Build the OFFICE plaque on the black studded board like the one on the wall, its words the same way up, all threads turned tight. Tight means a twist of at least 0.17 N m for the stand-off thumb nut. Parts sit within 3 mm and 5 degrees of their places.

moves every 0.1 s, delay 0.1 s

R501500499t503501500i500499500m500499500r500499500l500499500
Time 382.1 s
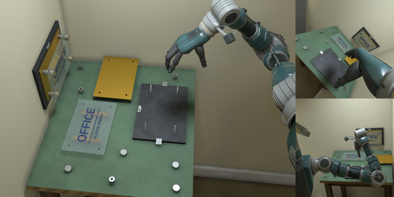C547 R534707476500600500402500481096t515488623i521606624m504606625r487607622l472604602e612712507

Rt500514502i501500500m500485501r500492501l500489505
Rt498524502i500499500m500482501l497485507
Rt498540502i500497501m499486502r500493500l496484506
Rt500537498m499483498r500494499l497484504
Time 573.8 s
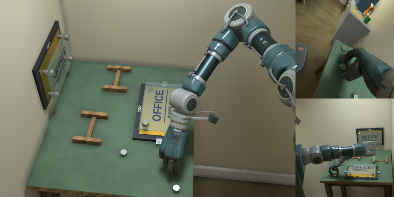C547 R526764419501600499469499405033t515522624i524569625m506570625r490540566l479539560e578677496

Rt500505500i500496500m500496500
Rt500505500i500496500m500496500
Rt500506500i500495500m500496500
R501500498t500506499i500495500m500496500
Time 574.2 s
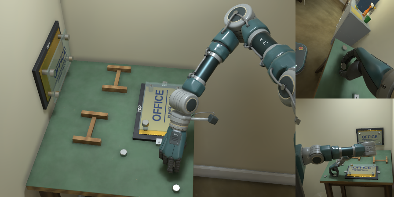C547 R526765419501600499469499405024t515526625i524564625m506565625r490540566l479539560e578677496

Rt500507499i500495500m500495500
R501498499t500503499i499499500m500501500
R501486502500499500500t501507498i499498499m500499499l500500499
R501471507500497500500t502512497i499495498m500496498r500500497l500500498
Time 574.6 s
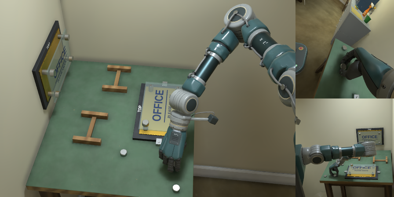C547 R526765419501600499469499405020t514527625i524561626m506563626r490540566l479539560e578677496

R502457517500493500500t502514496i499492497m500493497l501500497
R503452527500488500500r500500497
R504457539500483500500r500500497l501501497
R503467548500480500500r500500497
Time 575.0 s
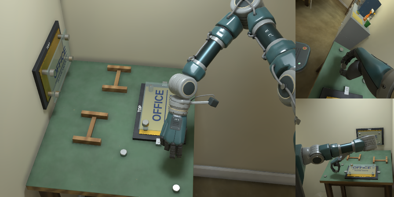C547 R526750426501600499478500402018t515529624i524561625m507563625r490540563l479539557e582662497

R504481555500478500500r500500497l500500498
R504492559500477500500r500500497l500500498
R505498561500476499500
R504500561500475499500r500501497l500501498
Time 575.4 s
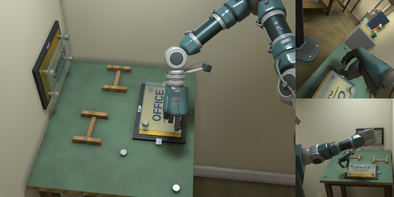C547 R528741447501600499507499400018t515529624i524561625m507563625r490540560l479539554e587652497

R505501561501475499500
R505501561501476500500
R505501562501477500500r500501499l500501499
R505501561501479500500
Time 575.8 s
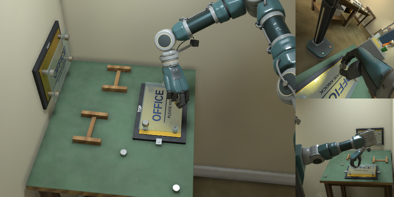C547 R529741472501600499540499408018t515529624i524561625m507563625r490541557l479540552e587654497

R505503559501482499500
R505506553502485499500r499501499l500501499
R504514537502489499500
R503518520
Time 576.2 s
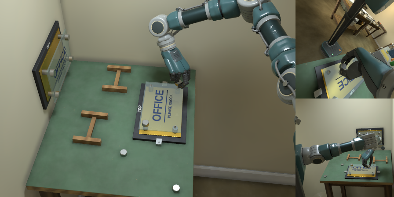C547 R531742496501600498562498422018t515529624i524561625m507563625r490542556l478541551e584660498

R503515507501497499500
R502506502501499500500
hold
hold
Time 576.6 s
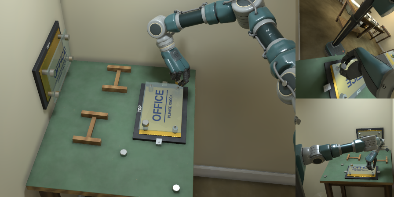C547 R531748502501600499567498426018t515529624i524561625m507563625r490542556l478542551e582665498

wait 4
R502499499
hold
hold
R502500499
hold
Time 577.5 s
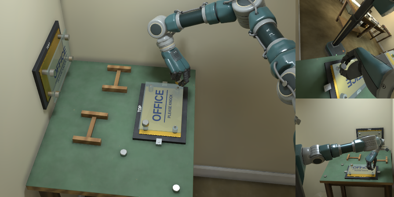C547 R532748502501600500566499425018t515529624i524561625m507563625r490542556l478542551e582665498

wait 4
R502500499
hold
hold
hold
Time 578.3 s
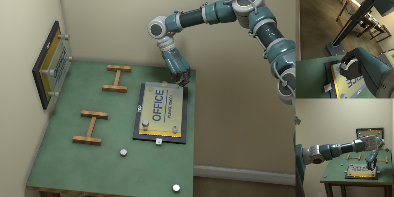C547 R532748502501600500566499425018t515529624i524561625m507563625r490542556l478542551e582664498

Re500510500
Re500510500
R502500498
R502500498499500500500
hold
R501501499
R501507500
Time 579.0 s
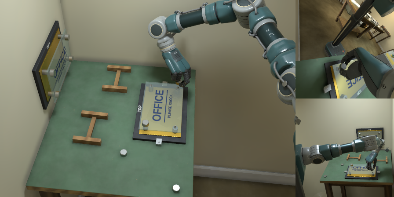C547 R532748501501600499567498425018t515529624i524561625m507563625r490542556l478542551e582665498

R502512500
R502512500
R501509500e497511500
R501506499
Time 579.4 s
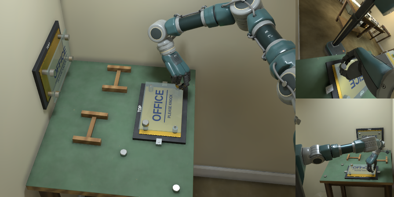C547 R532753502501600499566498425018t515529624i524561625m507563625r490542556l478542551e581667497

R501504499
R501503499e498505499
R501504499501507500500
R502504498500529500500
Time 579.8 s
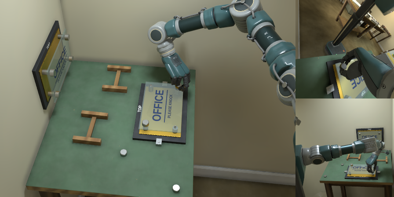C547 R532754502501600499566498425017t515530624i524561625m507562624r490542556l478542551e581669497

R502504498500550499500e515485503
R502503498499560499500e529487505
R502503498499563500500e546497507
R502503498500567500500e565511507
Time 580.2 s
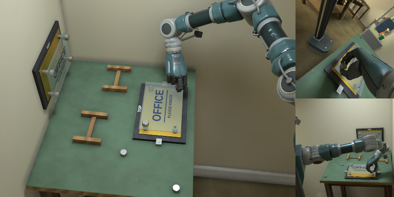C547 R532754501501600499512499401016t514530624i524560625m507563624r490542556l478542551e586663498

R501502497499573499500
R501500496499579500500t502511497m499492497r500501500e585523499
R502499497499570501500
R500500498500552501500e546512493
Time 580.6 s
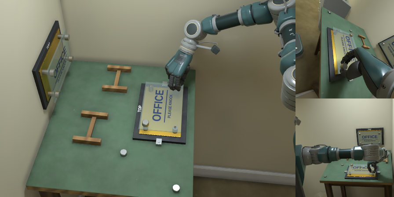C547 R532755501501600499429501429016t514531624i524560625m506564625r490543556l478542551e611666499

R501499499500543501500
R500499499500537501500
R501499499500529500500
R501498499500519500500e491476499
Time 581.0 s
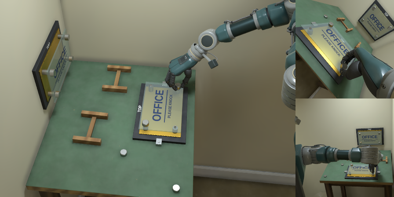C547 R531755500500600499402500481016t515531624i524560625m506563625r490543556l478542551e623663496

R501498500501513500500e492484499
R501498500501511500500
R501498499501510500500t500510498e483482500
R501499499500510499500e488487500
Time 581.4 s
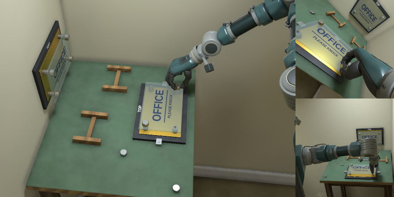C547 R531755501500600499400500500016t516531624i524560625m506563625r490543556l478542551e618653496

R501499499500510500500
R502499498500511500500
R502499498500511500500
R502499499500511500500e514517500
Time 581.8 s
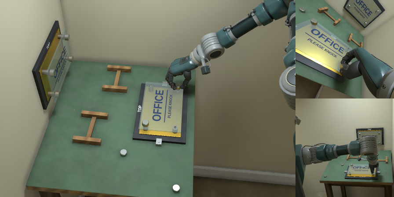C547 R531755500500600498401500514016t515531624i524560625m506563625r490543556l478542551e618651496

R503500499500511499500
R503500499500512499500e508512500
R502500499501521499500
R501500500501532499500
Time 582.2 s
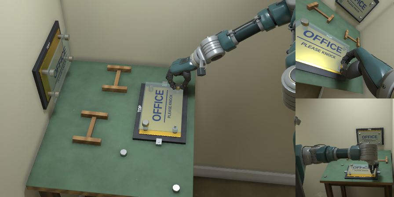C547 R531755500500600498405501530016t514531624i524560625m506564625r490543556l478542551e623658496

R500498500501539500500
R500499500501546500500
R500499500501553499500e468516508
R501499500501559499500
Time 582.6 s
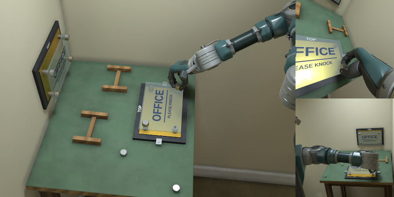C547 R530754501499600499436500577016t515531624i524560625m506564625r490543556l478542551e624670496

R501499500500561499500
R501499500500562499500
R502499500500562499500
R502498500501562499500
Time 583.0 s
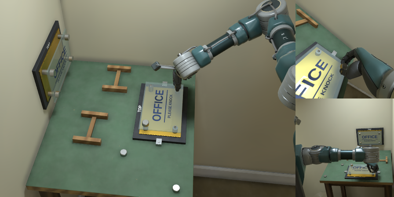C547 R530754502500600500516500599016t515531624i524560625m506563625r490543556l478542551e603673500

R502498500501561499500
R502496499500544499500
R502494499500521500500
R502493498
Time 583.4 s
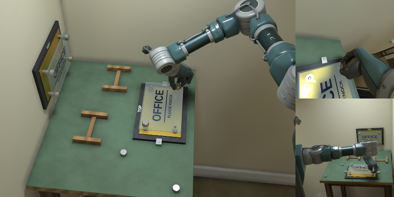C547 R530754503501600501577499564016t515530625i524560625m506563625r490543556l478542551e585672498

R502494498
hold
hold
R502497498500497500500t500508498i499497499m500495498
R503498497500492501500t500502500i500499500m500499500
